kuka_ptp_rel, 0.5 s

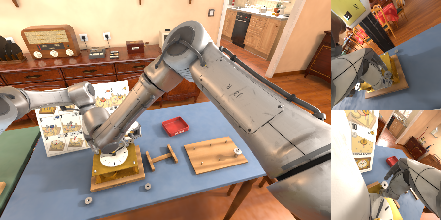R joints 106 18 -118 98 81 -78 156, 642 -15 99, 2 -3 -100, 59 -81 4, 19, tips 15 26 135, 16 76 136, 7 47 80, -11 43 71. L joints 91 26 -126 42 -26 95 25, 643 129 100, -3 0 -100, 98 17 -3, 18, tips 15 -26 134, 17 -75 136, 7 -47 80, -11 -43 71. Torso joints 725. Base. Camera 141 -24 636, 76 -23 -61, -28 -96 0

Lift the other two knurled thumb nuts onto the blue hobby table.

R: GRIP(11.0)
R: SET_thumb({thumb_x 0.9, thumb_y 5.9, thumb_z 0.0})
R: SET_index({index_x 0.1, index_y -5.7, index_z 0.0})
L: PTP_REL {A1 -0.10, A2 -0.09, A3 -0.06, A4 -0.17, A5 -0.21, A6 0.18, A7 -0.52}
L: GRIP(12.4)
L: SET_thumb({thumb_x 1.2, thumb_y -4.4, thumb_z 1.0})
L: SET_index({index_x 0.1, index_y 5.7, index_z 0.0})
